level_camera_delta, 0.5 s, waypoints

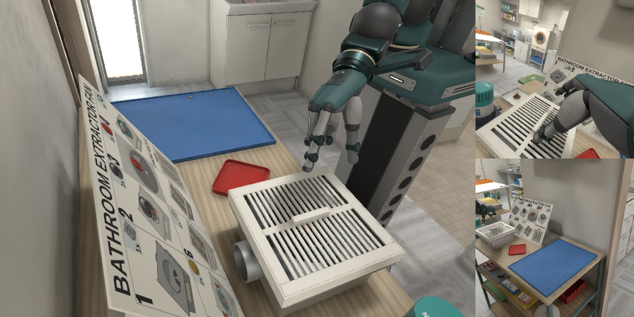R 159 288 356, 5 87 -49, -84 -23 -50, 62, tips 15 -5 125, 15 99 126, 6 44 74. Base. Camera 496, 3 64 77, 100 -5 0

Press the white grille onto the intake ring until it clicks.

R519470528496485533501t500499500i500500500m500500500 B500500500
